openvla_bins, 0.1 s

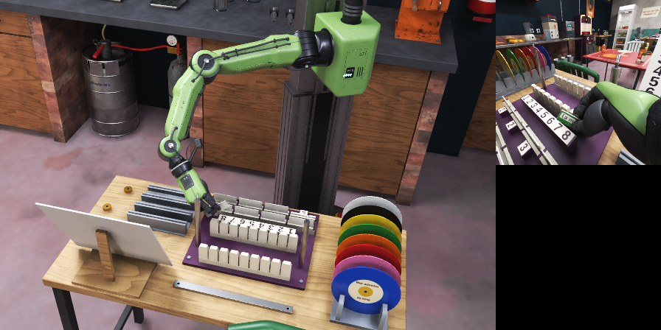R -99 128 1602, 54 64 55, 17 56 -81, 0, tips 15 41 124, 23 53 125, 7 53 125, -10 43 56. Base. Camera 1956, 4 -80 -60

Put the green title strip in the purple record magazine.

150 131 125 123 128 126 0 128 128 128 128 128 128 128 128 128 128 128 128 128 128 128
